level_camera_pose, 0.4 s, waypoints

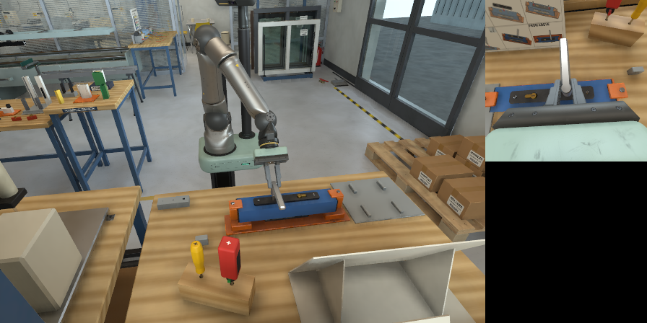R 84 560 718, 9 71 -70, -99 0 -13, 20. Base. Camera 716, -2 54 84, 100 4 0
R521640429509571430401500487020 B500500500

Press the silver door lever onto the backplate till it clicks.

R521641429509571430401500487000
